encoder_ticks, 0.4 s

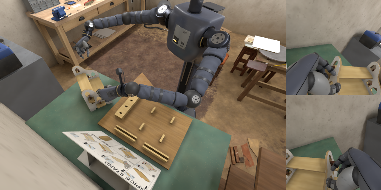R joints 58 61 -50 73 105 -50 20, 644 -357 1049, 9 72 -69, 99 -14 -2, 9, tips 15 30 124, 15 65 126, 7 43 74, -10 41 66, -21 39 59. L joints 54 23 -48 79 66 -43 57, 667 -8 1041, -1 -86 -51, -100 -1 4, 9, tips 15 -30 124, 15 -65 125, 7 -44 74, -10 -40 65, -22 -39 60. Torso joints 725. Base. Camera 773 584 1653, -34 -53 -77, -83 55 -1
2708,2738,1474,2877,3246,1482,2277,9,15,30,124,15,65,126,7,43,74,-10,41,66,-21,39,59,2668,2312,1497,2946,2803,1563,2701,9,15,-30,124,15,-65,125,7,-44,74,-10,-40,65,-22,-39,60,725,0,0,2048

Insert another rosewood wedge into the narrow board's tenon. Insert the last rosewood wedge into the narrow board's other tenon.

2708,2738,1474,2877,3246,1482,2277,9,15,30,124,15,64,125,6,43,74,-10,41,65,-21,39,59,2670,2310,1498,2942,2805,1563,2698,9,15,-30,124,15,-64,125,6,-43,74,-10,-40,65,-21,-39,60,725,0,0,2048
